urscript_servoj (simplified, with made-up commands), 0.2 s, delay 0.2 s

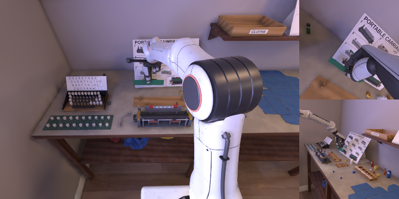R joints -13 19 93 -23 38 11, 725 148 95, 0 0 -100, 100 3 0, 0, tips 22 56 176, 33 75 177, 9 74 177, -14 58 81, -31 59 73. Torso joints 409. Base. Camera 24 155 628, 71 -2 -71, -2 -100 0
servoj([-0.2285, 0.3247, 1.6231, -0.4005, 0.6652, 0.1840])
rq_move(255)
set_thumb([0.022, 0.056, 0.176])
set_index([0.033, 0.075, 0.177])
set_middle([0.009, 0.074, 0.177])
set_ring([-0.014, 0.058, 0.081])
set_little([-0.031, 0.059, 0.073])
set_torso([0.409])
set_base([0.000, 0.000, 0.0000])

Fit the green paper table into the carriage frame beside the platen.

servoj([-0.1881, 0.2332, 1.6026, -0.3638, 1.0181, -0.0550])
set_thumb([0.023, 0.068, 0.172])
set_index([0.032, 0.068, 0.175])
set_middle([0.009, 0.067, 0.174])
set_ring([-0.014, 0.061, 0.079])
set_little([-0.031, 0.060, 0.072])
